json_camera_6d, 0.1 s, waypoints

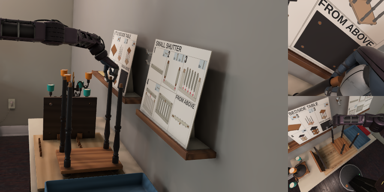R -161 -79 1548, -9 97 22, 98 5 17, 6, tips 11 25 104, 13 51 105, 5 37 55, -8 34 50, -18 33 45. Base. Camera 707, 9 -97 -23
{"arm": {"position": [-0.161, -0.079, 1.548], "rotation": [-0.158, -0.236, 0.959, 0.984, 0.047, 0.174], "gripper": 0.006, "thumb": [0.011, 0.025, 0.104], "index": [0.013, 0.051, 0.105], "middle": [0.005, 0.037, 0.055], "ring": [-0.008, 0.034, 0.050], "little": [-0.018, 0.033, 0.045]}, "base": [0.000, 0.000, 0.000]}

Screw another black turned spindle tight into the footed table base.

{"arm": {"position": [-0.160, -0.079, 1.550], "rotation": [0.239, -0.198, 0.951, 0.967, 0.138, -0.214], "gripper": 0.000, "thumb": [0.014, 0.040, 0.100], "index": [0.015, 0.038, 0.101], "middle": [0.005, 0.037, 0.054], "ring": [-0.008, 0.034, 0.050], "little": [-0.018, 0.033, 0.044]}, "base": [0.000, 0.000, 0.000]}
